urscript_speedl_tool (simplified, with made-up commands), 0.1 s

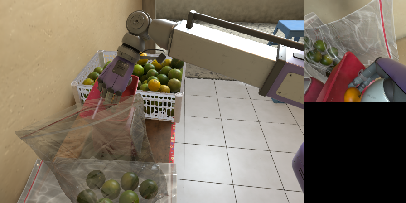R -113 411 511, -32 94 9, -28 0 -96, 27, tips 15 24 122, 24 66 123, 6 67 123, -8 29 69, -17 31 61. Camera 627, 0 62 78, 100 0 0

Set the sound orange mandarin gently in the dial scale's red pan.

speedl(in_tool([0.024, -0.001, 0.065, 0.00, 0.00, 0.00]), a=5)
rq_move(222)
set_thumb([0.000, 0.000, 0.000])
set_index([0.000, 0.000, 0.000])
set_middle([0.000, 0.000, 0.000])
set_ring([0.000, 0.000, 0.000])
set_little([0.000, 0.000, 0.000])
